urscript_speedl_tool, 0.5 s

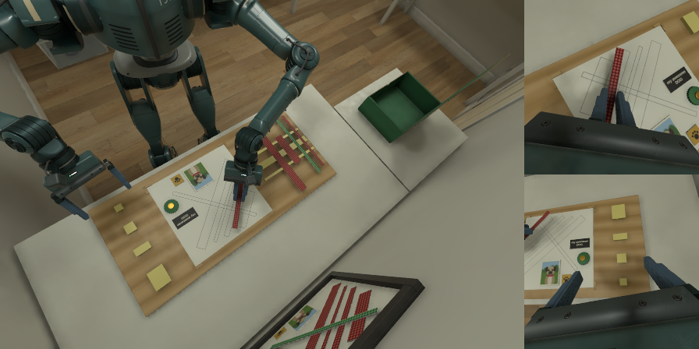R -317 646 153, 42 81 -42, -71 0 -71, 110. L 34 741 198, -7 83 -55, -99 -1 10, 15. Base. Camera 802, 14 93 35, 99 -15 0

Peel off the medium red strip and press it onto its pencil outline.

speedl(in_tool([0.000, 0.000, 0.000, 0.00, 0.00, 0.00]), a=5) # right
rq_move(1) # right
speedl(in_tool([0.019, 0.019, 0.046, -0.14, 0.01, 0.19]), a=5) # left
rq_move(225) # left
set_base([0.000, 0.000, 0.000])
